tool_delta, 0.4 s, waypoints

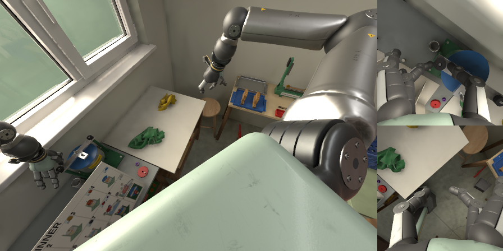R 98 447 522, -13 97 22, 85 0 53, 37, tips 0 -28 145, 23 102 129, 0 26 146, -23 102 129. L -626 619 160, -26 96 -6, -12 3 99, 27, tips 0 24 144, 23 -82 143, 0 -21 146, -23 -82 144. Base. Camera 839, 0 84 55, 100 0 0

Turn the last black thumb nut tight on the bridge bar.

R499500500500500500499t500499500i500500500m500500500r500499500 L502501504525498413503t500501500i500485490m500498500r500483488 B500500499
